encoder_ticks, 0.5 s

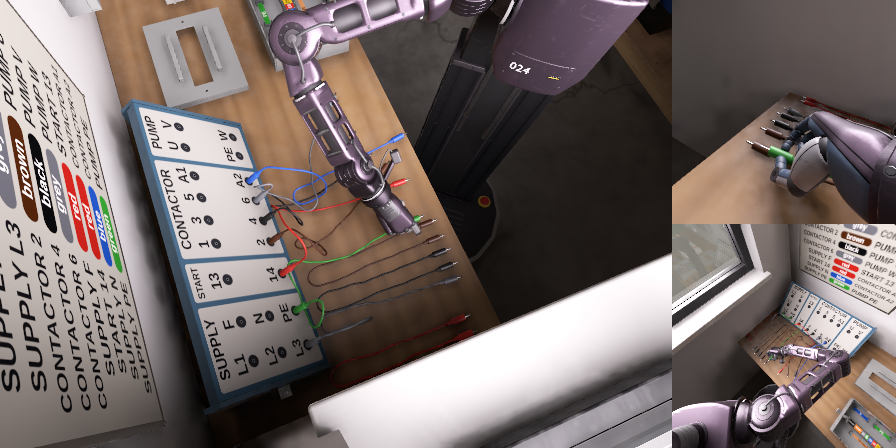R joints 61 63 -106 109 -55 15 144, 356 -112 23, -29 42 -86, 71 70 11, 1, tips 15 30 91, 15 50 92, 5 37 53, -8 35 47, -18 36 43. Torso joints 744. Base. Camera 750 -201 958, -33 -7 -94, -32 95 4
2742,2759,840,3285,1417,2223,3685,1,15,30,91,15,50,92,5,37,53,-8,35,47,-18,36,43,744,0,0,2048

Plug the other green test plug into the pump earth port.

2912,2786,742,3363,1297,2271,3797,0,19,55,72,20,26,73,5,37,53,-8,35,48,-18,36,42,744,0,0,2048
